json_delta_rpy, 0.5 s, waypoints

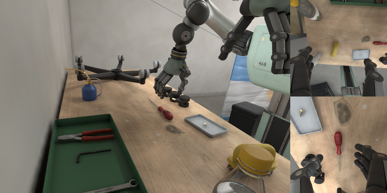R 542 -125 122, 1 -15 -99, 100 4 0, 81, tips 0 -50 145, 23 49 146, 0 49 147, -23 49 147. L 548 199 310, 0 0 -100, 0 -100 0, 126, tips 0 76 145, 23 -74 147, 0 -74 147, -23 -74 147. Camera 893 467 344, -35 -87 -35, -93 35 7

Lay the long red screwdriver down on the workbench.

{"right": {"position": {"x": 0.4, "y": 0.3, "z": 1.6}, "rotation": {"roll": 0.0, "pitch": 0.1, "yaw": 0.0}, "grip": 0.79, "thumb": {"thumb_x": 0.0, "thumb_y": -10.3, "thumb_z": 0.0}, "index": {"index_x": 0.0, "index_y": 9.2, "index_z": 0.0}, "middle": {"middle_x": 0.0, "middle_y": 9.3, "middle_z": 0.0}, "ring": {"ring_x": 0.0, "ring_y": 9.2, "ring_z": 0.0}}, "left": {"position": {"x": 0.3, "y": -0.3, "z": -0.1}, "rotation": {"roll": 0.0, "pitch": -0.1, "yaw": 0.0}}}
